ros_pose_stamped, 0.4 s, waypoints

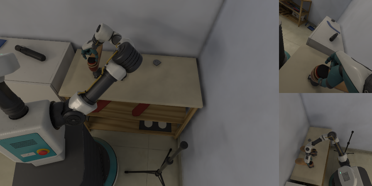R 467 -265 180, -7 5 -100, 44 90 1, 36, tips 15 12 124, 15 82 126, 6 44 75, -10 40 66, -22 39 60. Base. Camera -312 -372 922, 53 -15 -84, -23 -97 3
pose: {position: {x: 0.4673, y: -0.2651, z: 0.1800}, orientation: {x: -0.226, y: -0.973, z: -0.017, w: 0.041}}
gripper: {position: 0.0363}
thumb: {thumb_x: 0.0150, thumb_y: 0.0116, thumb_z: 0.1244}
index: {index_x: 0.0148, index_y: 0.0823, index_z: 0.1256}
middle: {middle_x: 0.0064, middle_y: 0.0436, middle_z: 0.0748}
ring: {ring_x: -0.0097, ring_y: 0.0403, ring_z: 0.0658}
little: {little_x: -0.0216, little_y: 0.0388, little_z: 0.0600}
base: {forward: 0.0000, left: 0.0000, turn_left: 0.000}

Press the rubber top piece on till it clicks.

pose: {position: {x: 0.4681, y: -0.2648, z: 0.1743}, orientation: {x: -0.226, y: -0.973, z: -0.017, w: 0.042}}
gripper: {position: 0.0362}
thumb: {thumb_x: 0.0153, thumb_y: 0.0114, thumb_z: 0.1242}
index: {index_x: 0.0148, index_y: 0.0827, index_z: 0.1254}
middle: {middle_x: 0.0064, middle_y: 0.0435, middle_z: 0.0749}
ring: {ring_x: -0.0097, ring_y: 0.0404, ring_z: 0.0656}
little: {little_x: -0.0214, little_y: 0.0389, little_z: 0.0601}
